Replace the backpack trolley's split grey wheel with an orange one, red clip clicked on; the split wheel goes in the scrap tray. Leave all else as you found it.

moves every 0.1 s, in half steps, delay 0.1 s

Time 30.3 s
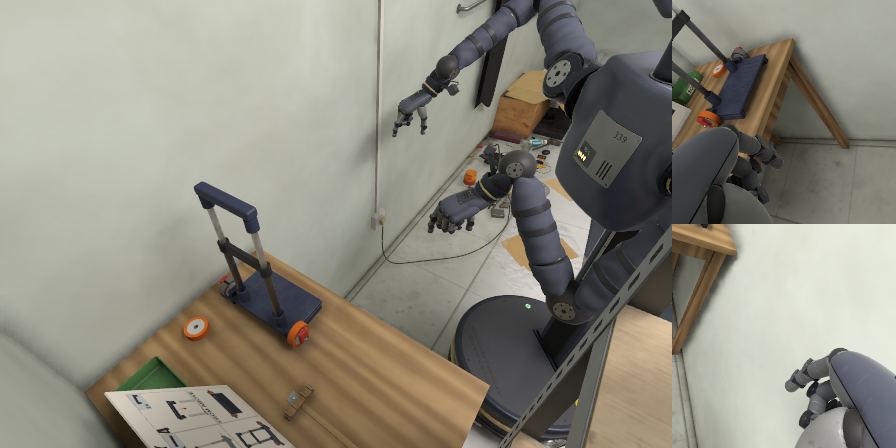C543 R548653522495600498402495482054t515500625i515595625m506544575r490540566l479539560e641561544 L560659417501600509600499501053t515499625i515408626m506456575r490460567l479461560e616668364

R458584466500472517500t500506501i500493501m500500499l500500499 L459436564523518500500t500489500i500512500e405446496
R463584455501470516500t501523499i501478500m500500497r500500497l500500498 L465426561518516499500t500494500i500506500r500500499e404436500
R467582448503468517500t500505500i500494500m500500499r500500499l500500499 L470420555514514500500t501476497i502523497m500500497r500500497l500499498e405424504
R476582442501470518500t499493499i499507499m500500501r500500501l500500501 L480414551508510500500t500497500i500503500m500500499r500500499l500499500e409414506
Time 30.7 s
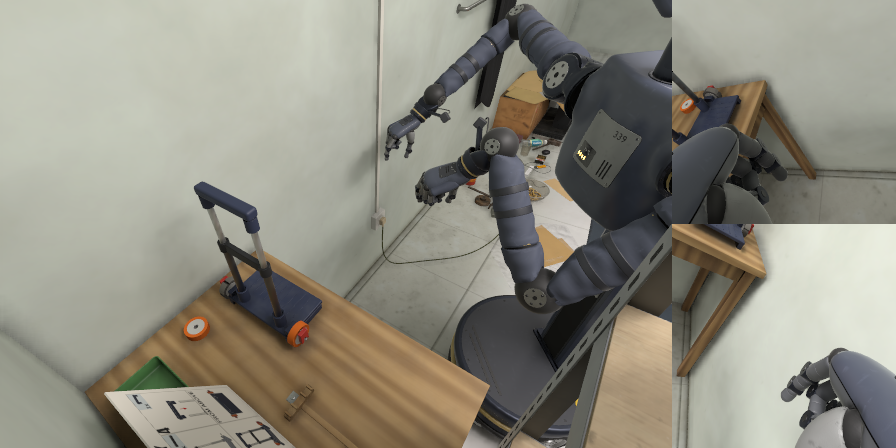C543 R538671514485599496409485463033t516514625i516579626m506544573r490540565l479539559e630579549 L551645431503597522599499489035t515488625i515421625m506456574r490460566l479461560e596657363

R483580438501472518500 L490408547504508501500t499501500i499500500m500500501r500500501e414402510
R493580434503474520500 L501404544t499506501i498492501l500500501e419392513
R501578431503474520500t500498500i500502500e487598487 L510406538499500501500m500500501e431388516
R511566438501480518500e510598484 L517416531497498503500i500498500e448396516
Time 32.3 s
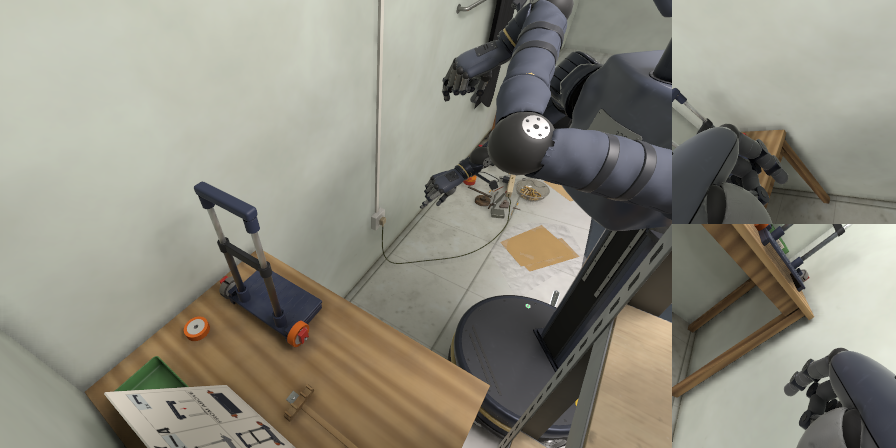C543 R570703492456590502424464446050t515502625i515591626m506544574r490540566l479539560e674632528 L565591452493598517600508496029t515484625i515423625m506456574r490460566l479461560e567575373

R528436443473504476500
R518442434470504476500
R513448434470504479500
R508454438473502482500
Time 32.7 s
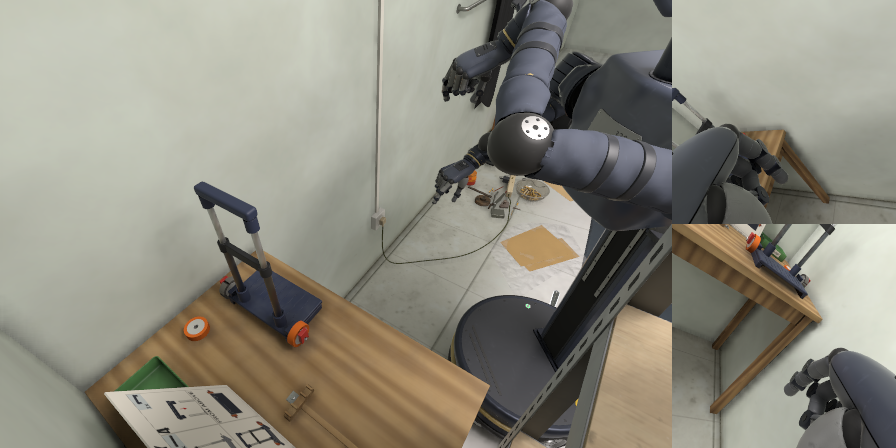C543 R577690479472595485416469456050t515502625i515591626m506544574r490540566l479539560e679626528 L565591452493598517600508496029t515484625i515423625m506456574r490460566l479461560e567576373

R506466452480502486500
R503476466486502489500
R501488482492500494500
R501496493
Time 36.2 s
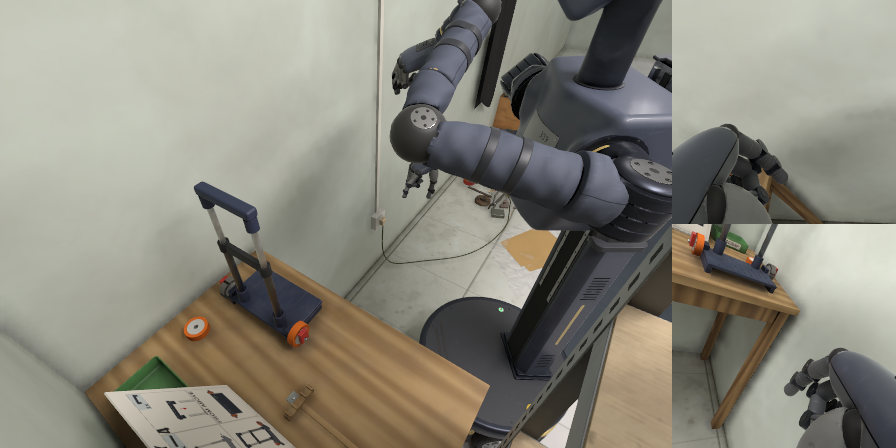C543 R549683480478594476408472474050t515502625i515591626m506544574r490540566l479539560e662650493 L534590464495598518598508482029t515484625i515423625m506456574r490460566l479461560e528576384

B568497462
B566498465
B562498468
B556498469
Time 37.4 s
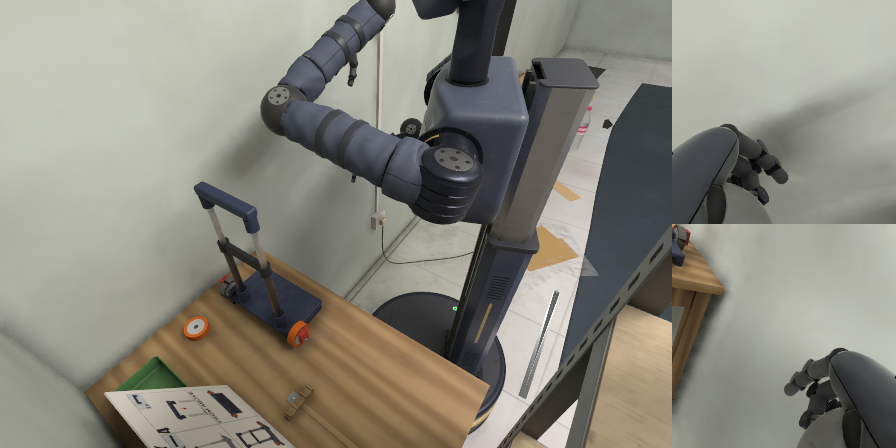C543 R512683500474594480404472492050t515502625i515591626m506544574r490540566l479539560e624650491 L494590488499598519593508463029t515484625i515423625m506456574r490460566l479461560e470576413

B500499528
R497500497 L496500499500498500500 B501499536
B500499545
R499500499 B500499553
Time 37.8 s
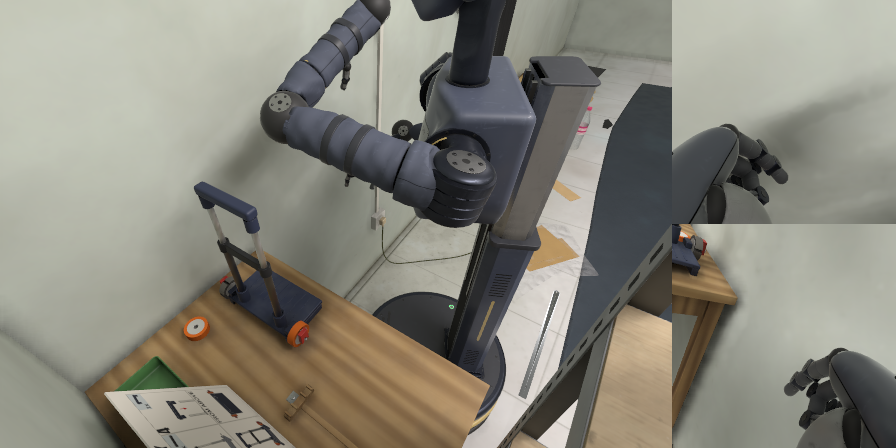C543 R505683494476594478405472484050t515502625i515591626m506544574r490540566l479539560e618650495 L488591481497598518596508473029t515484625i515423625m506456574r490460566l479461560e471576406

B500499559
L500500497 B500499564
R499500499 B500499570
L499500499 B501499574
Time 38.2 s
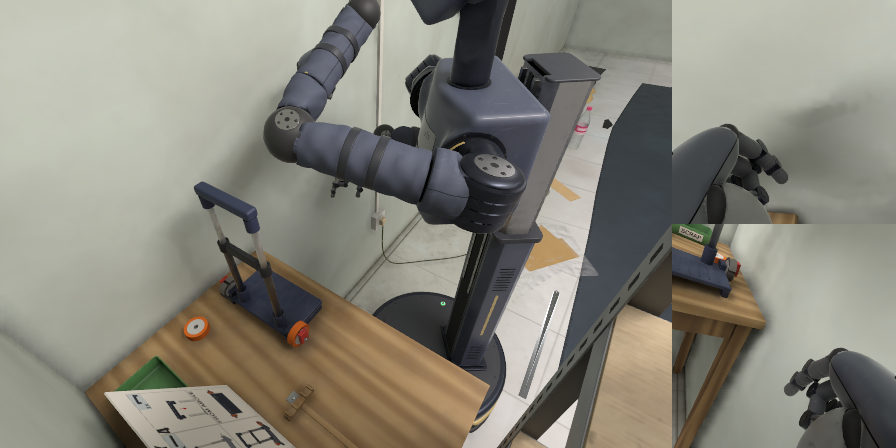C543 R495683484479594474409472469050t515502625i515591626m506544574r490540566l479539560e605650502 L480590468494598518599508488029t515484625i515423625m506456574r490460566l479461560e475576389

B501499578
B500499582
B500499584
B501499584
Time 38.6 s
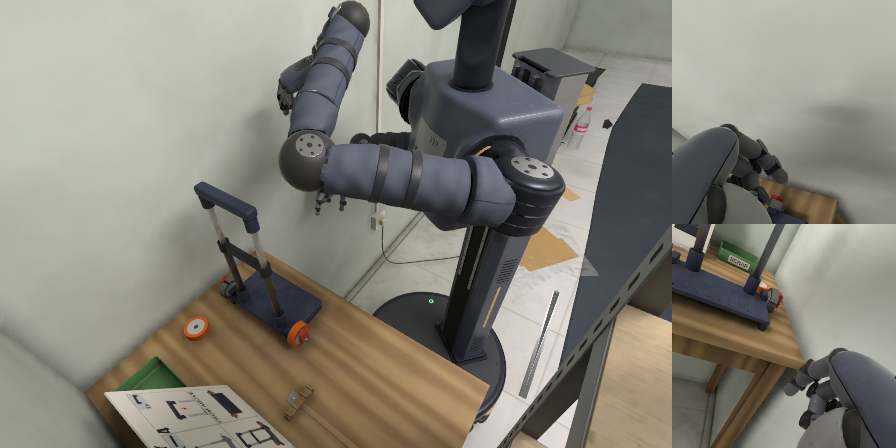C543 R481683462487594470420472447050t515502625i515591626m506544574r490540566l479539560e585651508 L471591443490598516599508514029t515484625i515423625m506456574r490460566l479461560e484576368

L501500499 B501499584
B501499584
B501499582
B501499579
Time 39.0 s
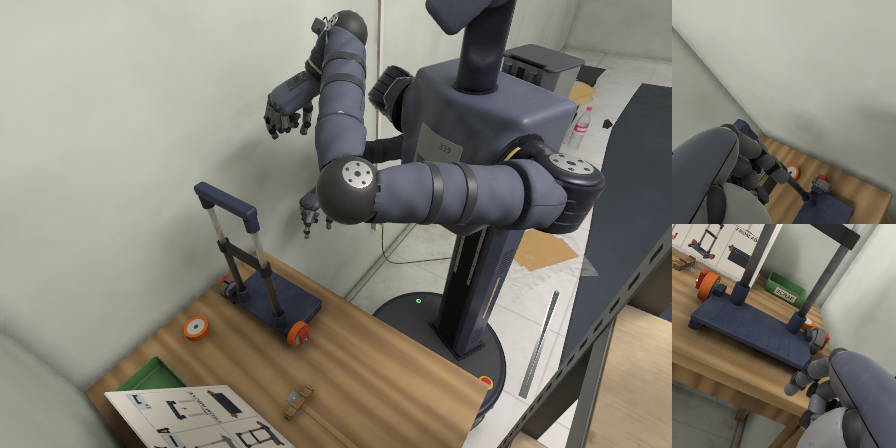C543 R473683439494594468436472429050t515502625i515591626m506544574r490540566l479539560e563651509 L468591418486598513592508538029t515484625i515423625m506456574r490460566l479461560e500576348

B500499576
B501499571
B501499566
B501499560
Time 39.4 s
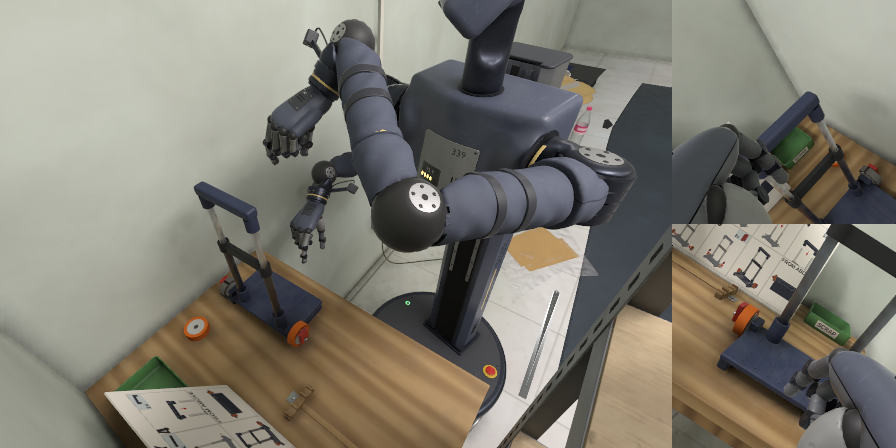C543 R472683417502594467453472417050t515502625i515591626m506544574r490540566l479539560e543651505 L472591396484598510582508557029t515484625i515423625m506456574r490460566l479461560e518576335

B501499554
B501499546
L500500503 B501499539
B501499531
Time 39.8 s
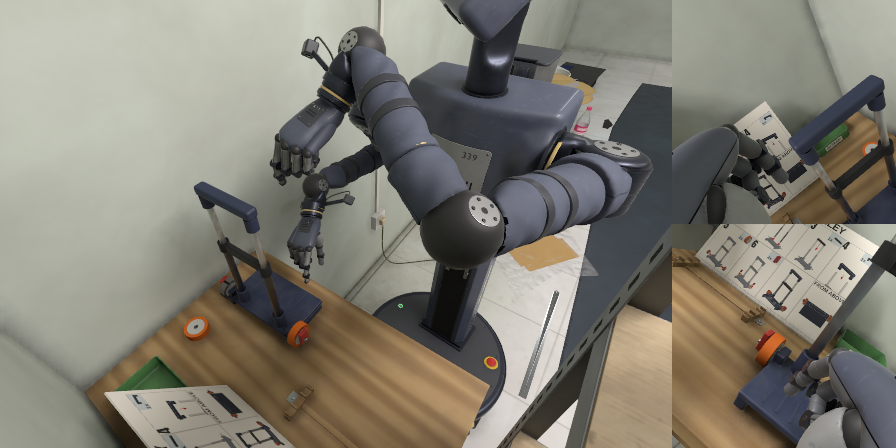C543 R473683402507594468466472410050t515502625i515591626m506544574r490540566l479539560e530651500 L477591381483598507572508569029t515484625i515423625m506456574r490460566l479461560e533576327

R500500503 B501499522
B500499514
L500498503
L500498503
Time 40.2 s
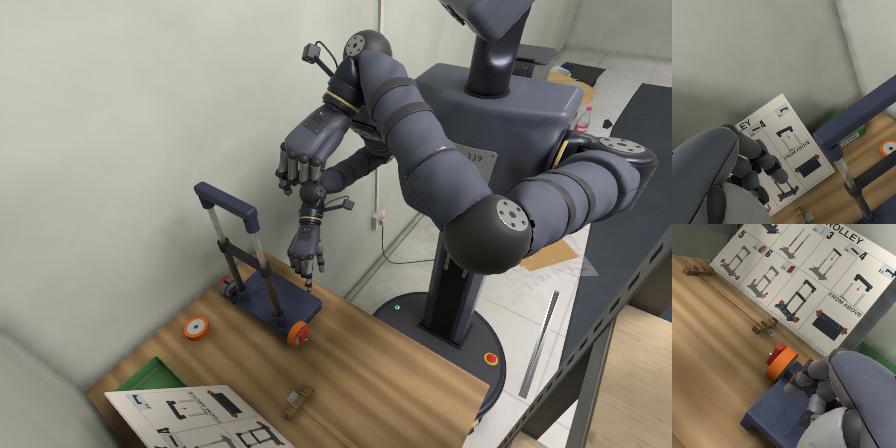C543 R475683397509594468471472408050t515502625i515591626m506544574r490540566l479539560e524650497 L479591375482598506568508573029t515484625i515423625m506456574r490460566l479461560e539576325

hold
hold
R500500500
hold
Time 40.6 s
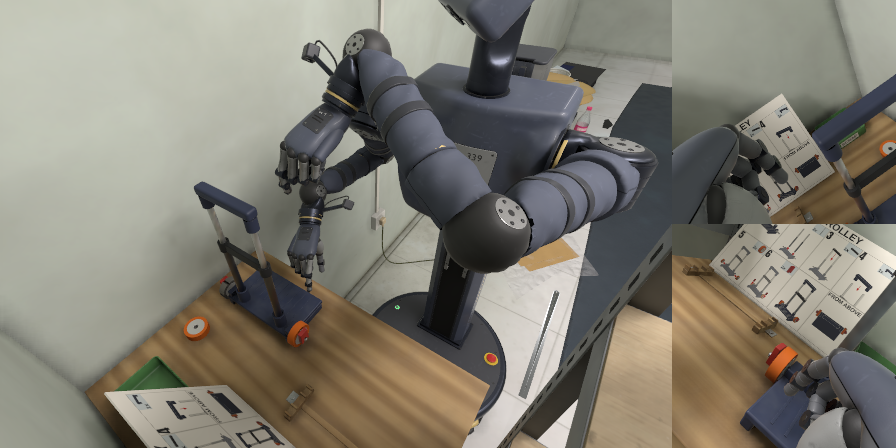C543 R474683397508594468471472408050t515502625i515591626m506544574r490540566l479539560e524650497 L479591376482598506568508573029t515484625i515423625m506456574r490460566l479461560e539576325

hold
R496500501 L497498500 B500500500
R482502507501504501500 L486494494500498503500e506484497
R460502514504510504500 L470492487500494508500e511466497
R435504523507514507500 L453496476501488513500e517458494
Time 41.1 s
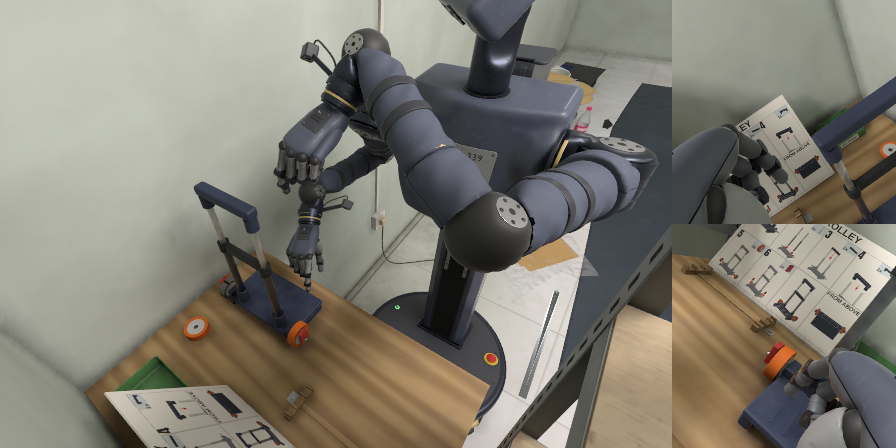C543 R473683398508595468470472409050t515502625i515591626m506544574r490540566l479539560e524650497 L477590376482598506568508573029t515484625i515423625m506456574r490460566l479461560e539575325

R417502530511520508500 L441504469503488517500e517462494
R405498535513524510500 L429508475503490517500e511464503
R402494535514526511500 L429510486501494516500e504462516
R400490533516528510500 L445506496500498511500e501466518
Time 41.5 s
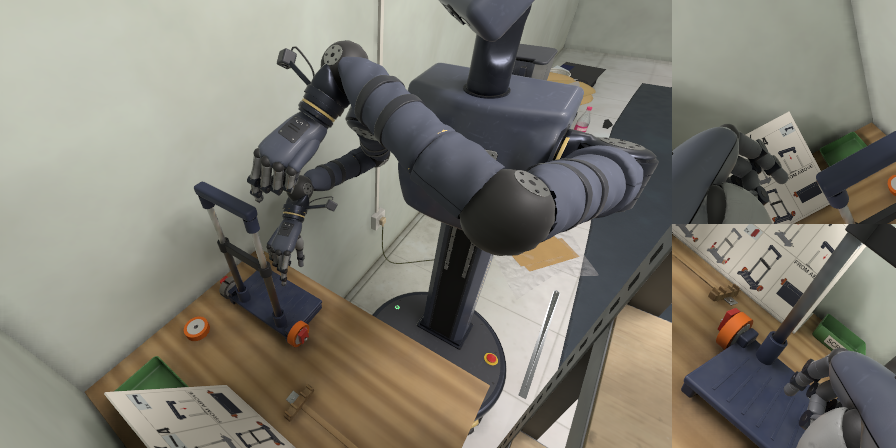C543 R456683404498597475460476412050t515502625i515591626m506544574r490540566l479539560e518652495 L465590370471596505561514578029t515484625i515423625m506456574r490460566l479461560e542566325

R397484527517528508500 L463502500500500508500e501472516
R394482510518524504500 L480500500e501484510
R395484489518520499500
R405492465517510491500
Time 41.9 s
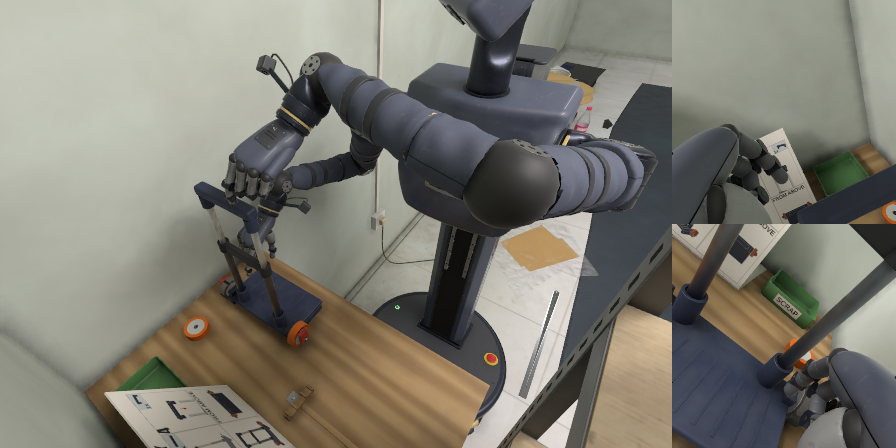C543 R434681409490599488444484418050t515502625i515591626m506544574r490540566l479539560e505657490 L456591370465594505559518579029t515484625i515423625m506456574r490460566l479461560e543561328

R421500449514502486500
R445502451510498487500
R466502463506496492500
R486502480
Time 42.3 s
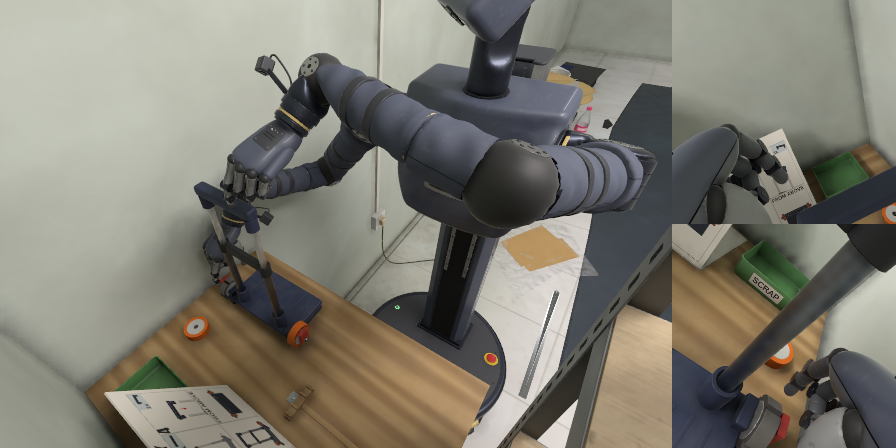C543 R417680401498600498440497420050t515502625i515591626m506544574r490540566l479539560e481657479 L456591369465594505559518579029t515484625i515423625m506456574r490460566l479461560e543561328

R497500494501500499500
hold
hold
hold
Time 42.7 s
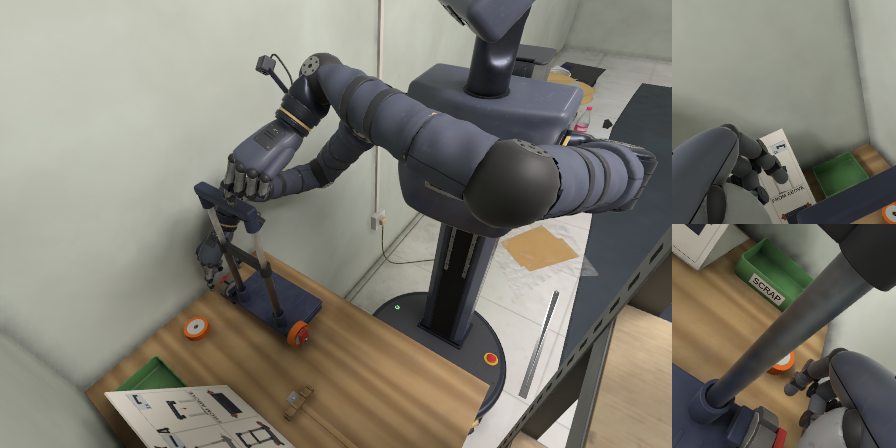C543 R415681398500600500441500419050t515502625i515591626m506544574r490540566l479539560e477656476 L456591369465594505559518579029t515484625i515423625m506456574r490460566l479461560e543561328

hold
R501500499
R501500496 L499500499
hold
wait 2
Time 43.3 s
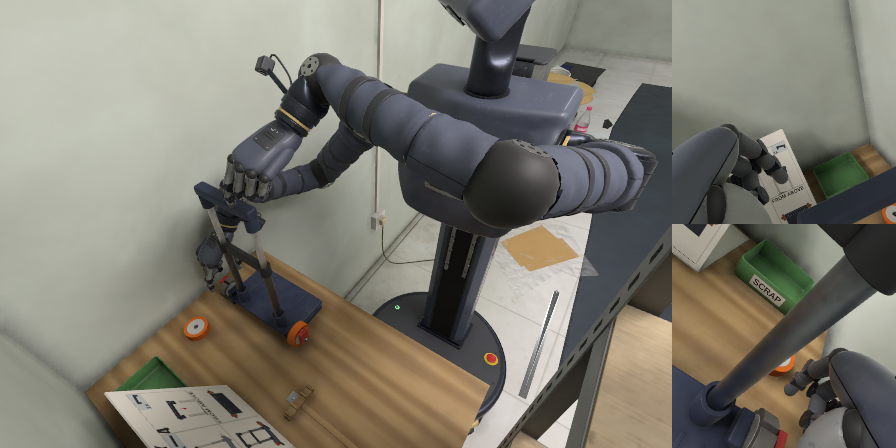C543 R415681398500600500441500419050t515502625i515591626m506544574r490540566l479539560e477656476 L456591369465594505559518579029t515484625i515423625m506456574r490460566l479461560e543561328

hold
R501512501500498500500
R501526501 L501498499
R501532501501498499500
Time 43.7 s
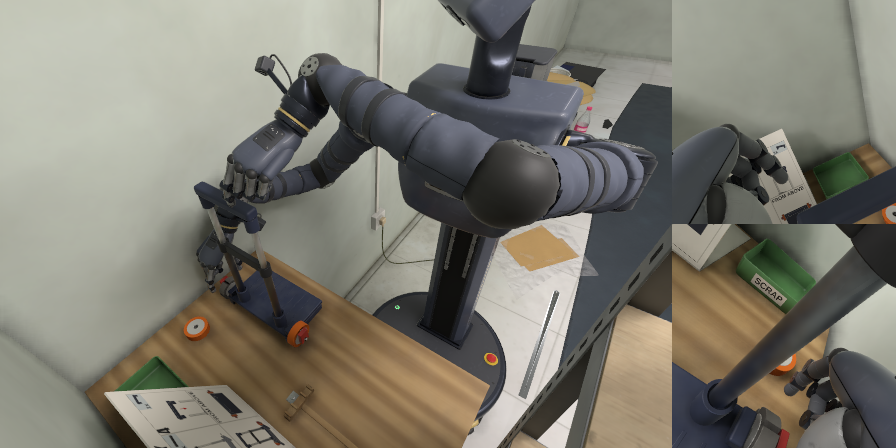C543 R415682398500600500442500419050t515502625i515591626m506544574r490540566l479539560e478656476 L456591369465594505559518579029t515484625i515423625m506456574r490460566l479461560e543561328

R500530500t500503500i500497500
R500528500t500504500i500496500
R500524500t500504500i500496500
R501514499t500504500i500496500
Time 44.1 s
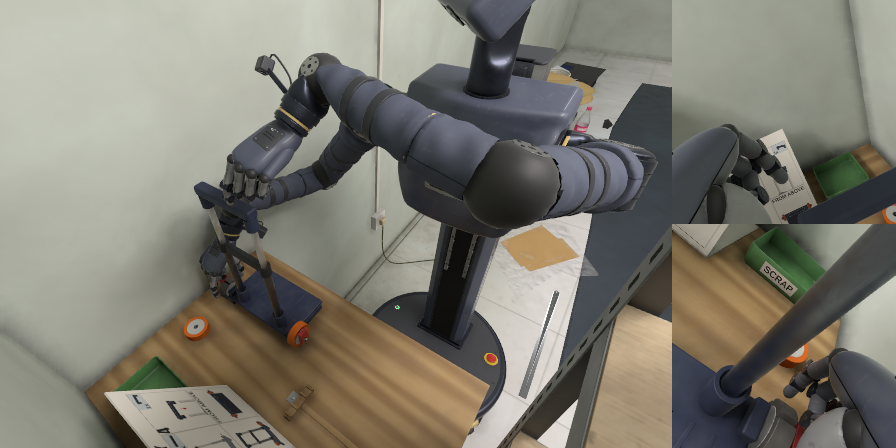C543 R415689398500600500442501418046t515505625i515588626m506544574r490540566l479539560e479657476 L456591369465594505559518579029t515484625i515423625m506456574r490460566l479461560e543561328

Rt500504500i500496500
R500500500i500496500
Rt500503500i500496500
Rt500503500i500495500
Rt500503500i500495500
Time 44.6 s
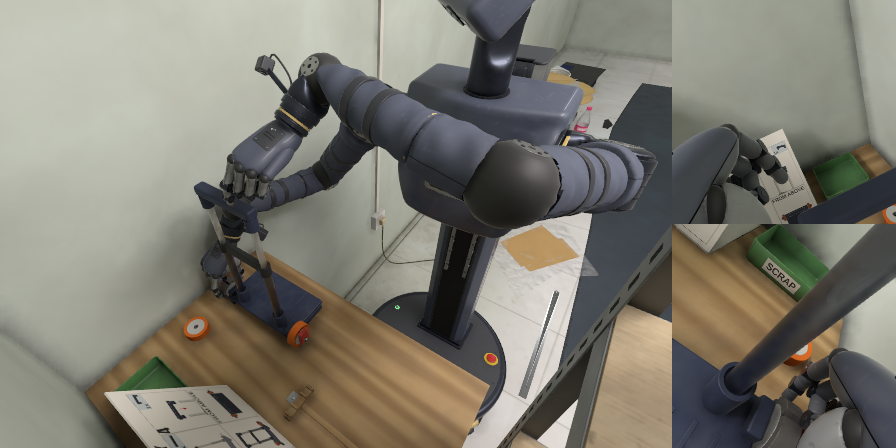C543 R415690398500600500442501418038t515510625i515582626m506544574r490540566l479539560e480658476 L456591369465594505559518579029t515484625i515423625m506456574r490460566l479461560e543561328

Rt500503500i500501500
Rt501500500i500499500
Rt501512499i501486499m500500498r500500498l500500498
Rt502525496i503472495m500500497r500500497
Rt502534492i504465490m500500497l501500497
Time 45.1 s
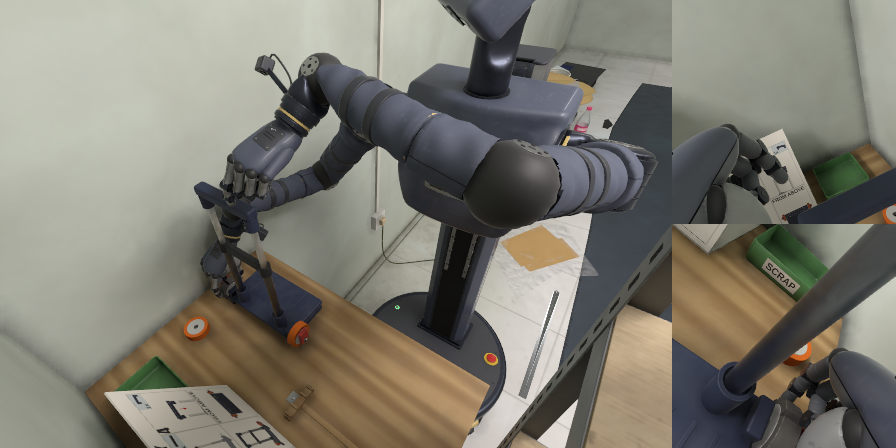C543 R415690398500600500442501418035t515512625i515581626m506544574r490540566l478539559e480658476 L456591369465594505559518579029t515484625i515423625m506456574r490460566l479461560e543561328

R501500501m500500497r500500497
Rt502535491i504464490m500500497r500500497l501501497
Rm500500497r500500497
Ri505465490m500500497r500500497l500500498
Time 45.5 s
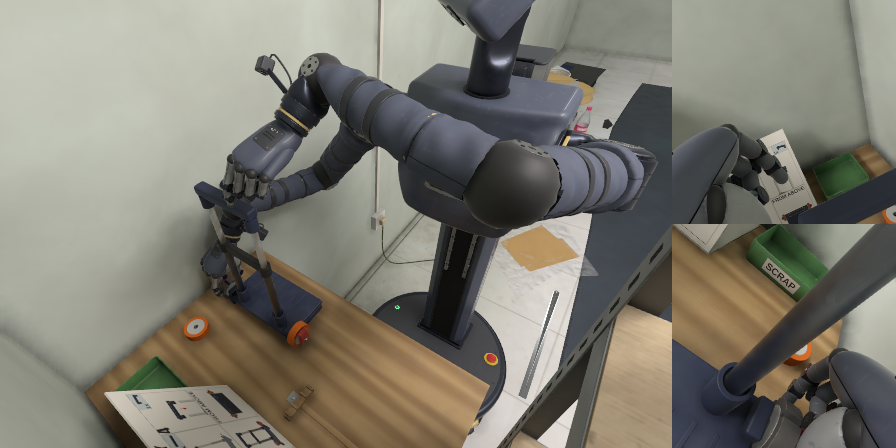C543 R415690398500600500442500418033t515513625i514579625m506544569r490540561l479540555e480658476 L456591369465594505559518579029t515484625i515423625m506456574r490460566l479461560e543561328

Rt502535491m500500497r500500497l500500498
R507500496
R520500486m500500497r499501498l500501498
R533500476e516514487
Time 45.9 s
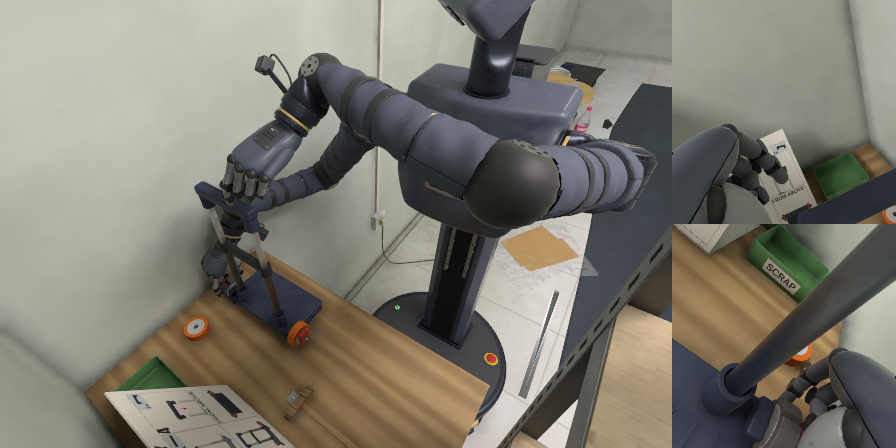C543 R416690398500600500442500419032t514514624i516579626m506544566r491540558l479540553e480658476 L456591369465594505559518579029t515484625i515423625m506456574r490460566l479461560e543561328

R541500470
R542500469t505535491m500501499r500501499l500501499
R541500470
R540500472
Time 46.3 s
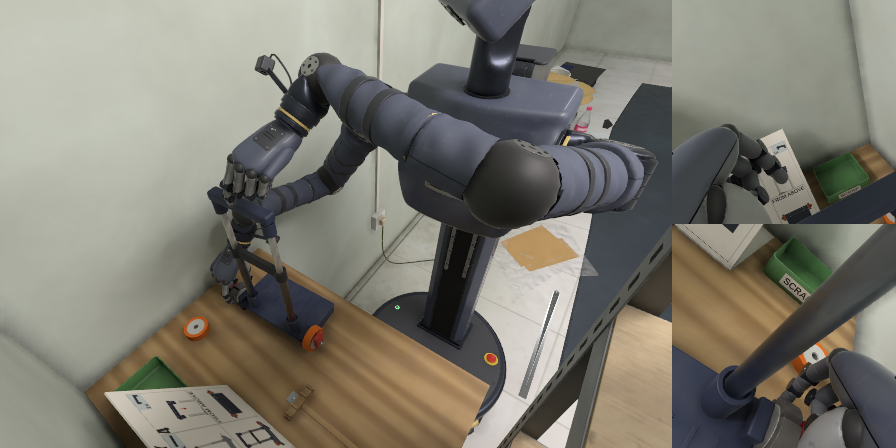C543 R424690392500600501442501419033t513514624i516579626m506545563r490542557l478541552e483661473 L456591369465594505559518579029t515484625i515423625m506456574r490460566l479461560e543561328

R540500472r500501499
R540500469
R540500469
R538500473
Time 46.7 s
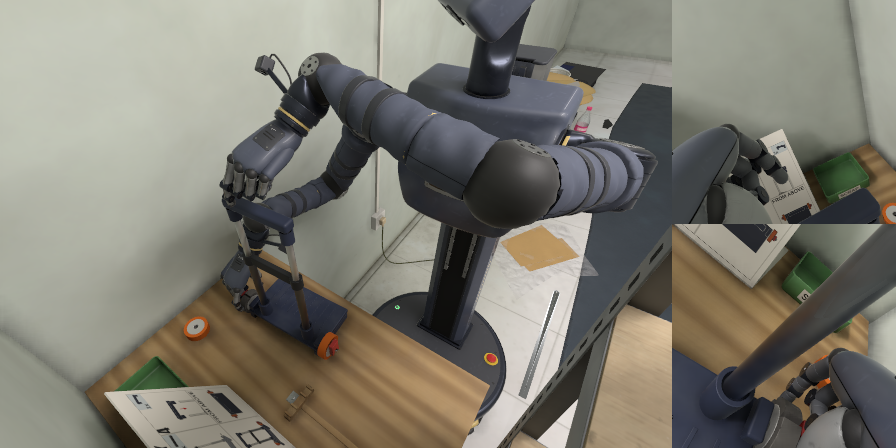C543 R432690386500600501442500418033t514514624i516579626m506545563r490542556l478542551e486663471 L456591369465594505559518579029t515484625i515423625m506456574r490460566l479461560e543561328

R535500476
R524500482t503518497i501481497
Rt499500500i500499500
Rt500499500i500501500
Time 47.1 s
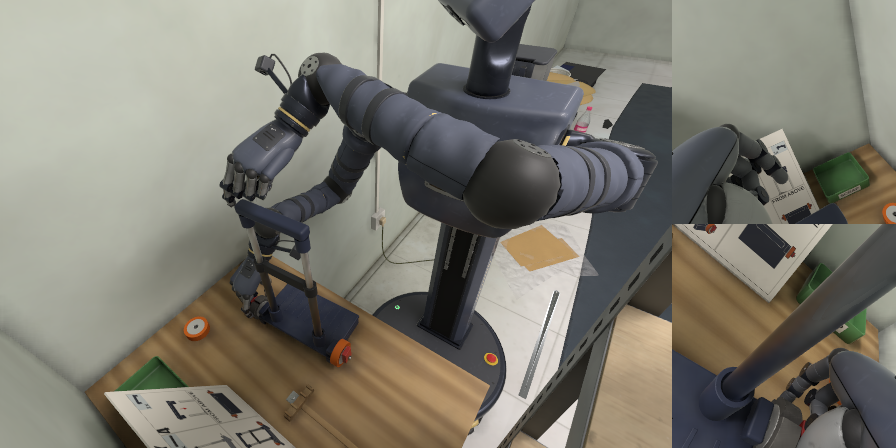C543 R439690381500600500442500418034t514513624i516579626m506545563r490542556l478542551e489665468 L456591369465594505559518579029t515484625i515423625m506456574r490460566l479461560e543561328

Rt500498500i500503500
Rt500498500i500503500
Rt501492500i500508500m500499503r500499502l500499501
Rt502491500i500508500m500499506r500497503l500500503
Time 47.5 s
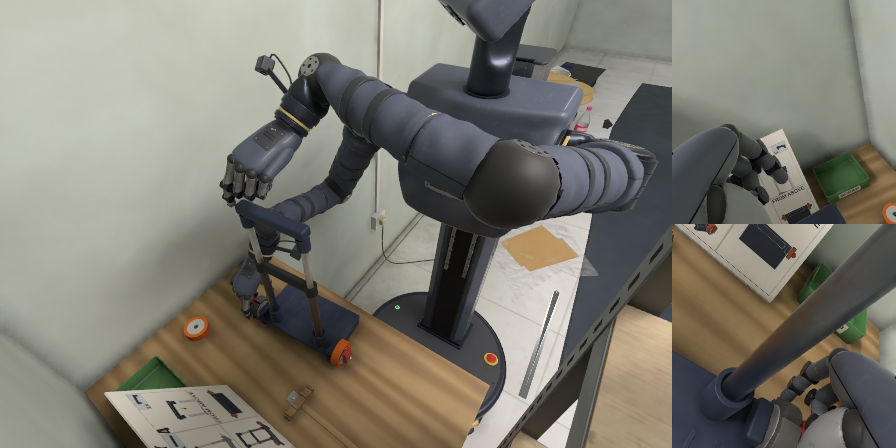C543 R439690381500600500442501418039t513510624i516583626m506545563r490542556l478542551e489665468 L456591369465594505559518579029t515484625i515423625m506456574r490460566l479461560e543561328

Rt501495500i499505500m500498507r500499506l500499504
Rt501499500m500500506r500499504
Rm500500505r500500503l501498504
Rt500501500r500500502
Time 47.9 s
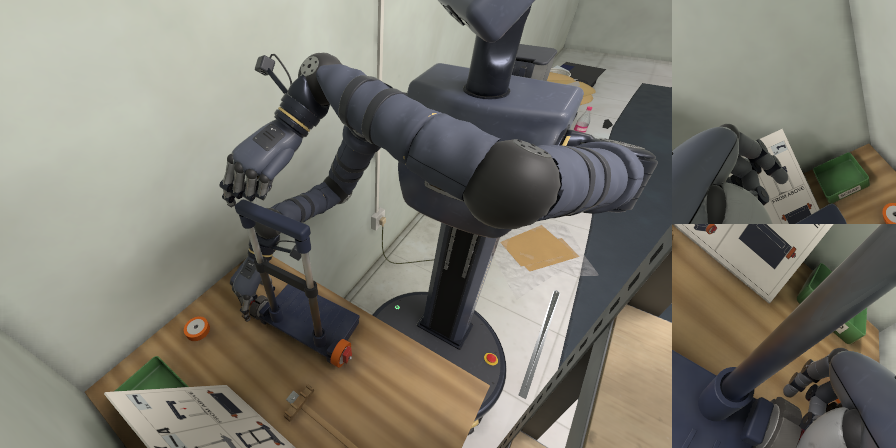C543 R439690381500600500442501418048t515503625i515590626m506543571r490540562l478540555e489665468 L456591369465594505559518579029t515484625i515423625m506456574r490460566l479461560e543561328

Rt500501500m500500502r500500502l501499503
Rr500500502l500500502
Rr500500502
Rr500500502l500500501
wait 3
R501490501
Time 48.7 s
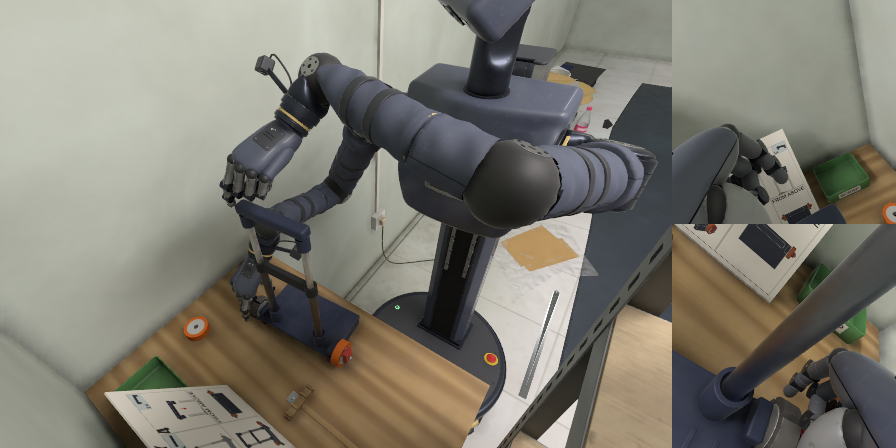C543 R439690381500600500442501418047t515504625i515590626m506543574r490540566l479539560e489665468 L456591369465594505559518579029t515484625i515423625m506456574r490460566l479461560e543561328

R501472501
R497456503t500507500i500494500
R487446507t500511500i500490500
R483450511t500511500i500490500
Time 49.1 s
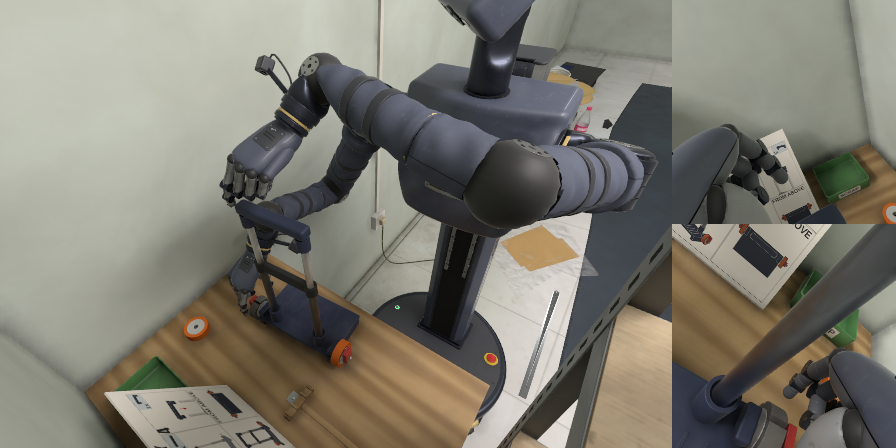C543 R438683382500600500442500418042t515508625i515586626m506543574r490540566l479539560e487665467 L456591369465594505559518579029t515484625i515423625m506456574r490460566l479461560e543561328

R484458513t500510500i500490500
R489472508t500503499i500496499
Rt501514497i501485497m500500498r500500498l500500498
Rt500502500i500497500m500500501r499500500l501500500
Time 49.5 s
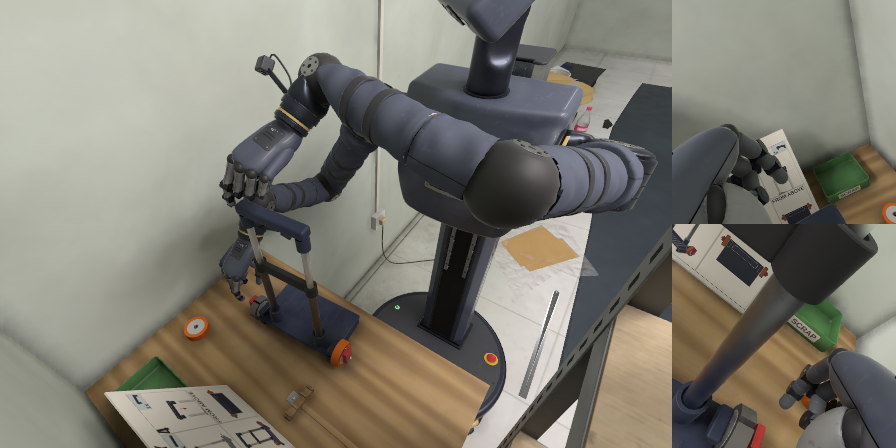C543 R435676384500600500442500418026t515518624i515575625m506543574r490540566l479539560e482662467 L456591369465594505559518579029t515484625i515423625m506456574r490460566l479461560e543561328

R500500500t501509499i501489498m500500499r500500499l500500499
Rt500496501i500504501m500500501r500500501l500500501
L503508503500496500500e499494504
Ri499506501 L504522507500492500500e499484513
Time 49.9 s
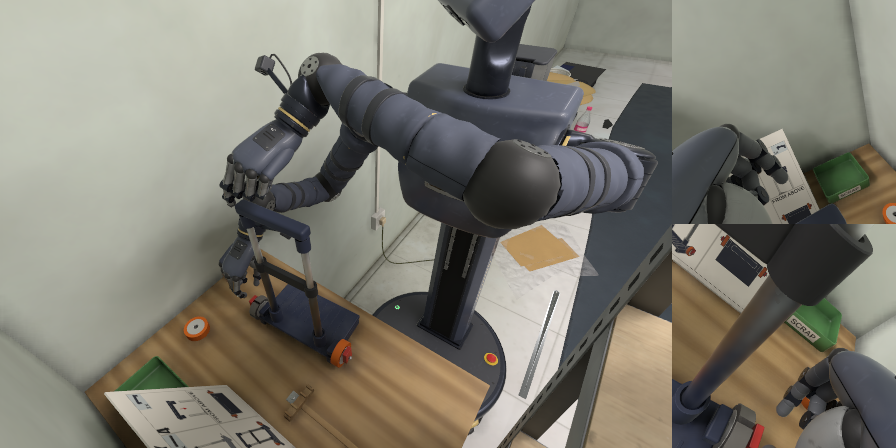C543 R435676384500600500442501418017t515524624i516569625m506543574r490540565l478539559e481662467 L456591369465594505559518579029t515484625i515423625m506456574r490460566l479461560e543561328

L504532507499490501500e500478517
L503536506500492500500e501478516
L503534503t500494500i500505500e500486511
L501530501500498500500e499498504
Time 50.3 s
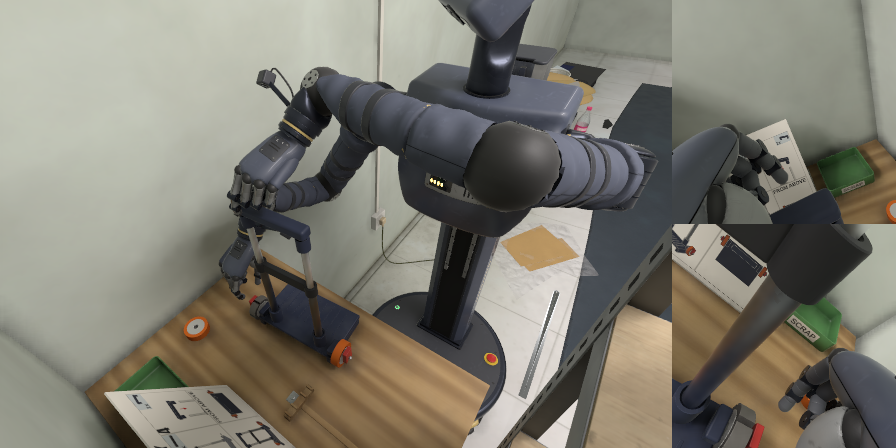C543 R435676384500600500442501418022t515521624i515573625m506543574r490540566l478539560e481662467 L456597370465593503554518582029t515484625i515423625m506456574r490460566l479461560e543557331

L501522499t500494500i500505500
L500510500t500495500i500505500
Lt500495500i500505500
Lt500495500i500505500
